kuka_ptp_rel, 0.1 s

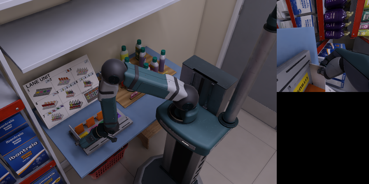R joints 40 55 125 -55 -59, 437 -343 928, 3 -70 -71, 100 5 0, 0, tips 16 40 123, 21 53 125, 3 52 124. Torso joints 796. Base. Camera 678 348 2022, -48 -50 -72, -73 69 1

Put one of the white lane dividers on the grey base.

PTP_REL {A1 -0.02, A2 0.36, A3 -0.23, A4 -0.13, A5 0.01}
GRIP(0.5)
